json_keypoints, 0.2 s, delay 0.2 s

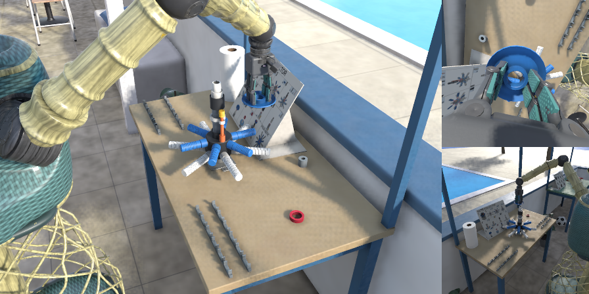R 773 -263 1122, 0 0 -100, -96 26 0, 43. Base. Camera -61 -1192 1775, 48 67 -57, 80 -60 -2
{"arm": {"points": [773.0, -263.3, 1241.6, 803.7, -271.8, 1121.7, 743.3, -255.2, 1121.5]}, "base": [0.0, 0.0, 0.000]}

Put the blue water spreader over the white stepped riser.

{"arm": {"points": [732.6, -178.7, 1303.4, 757.7, -185.4, 1183.3, 706.8, -171.4, 1183.5]}}
